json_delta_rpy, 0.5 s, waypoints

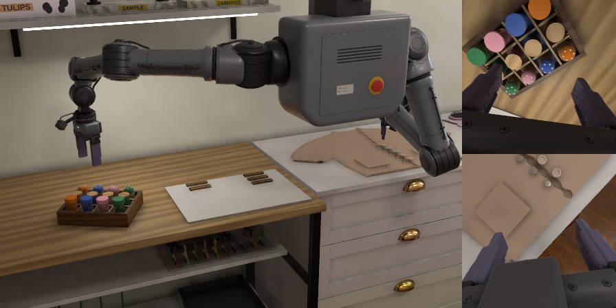R 307 -471 149, 36 -31 -88, -64 -77 0, 94. L 462 627 193, 0 0 -100, 96 27 0, 94. Camera -1267 833 812, 87 -35 -35, -38 -92 -2

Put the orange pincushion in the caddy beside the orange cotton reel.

{"done": true}
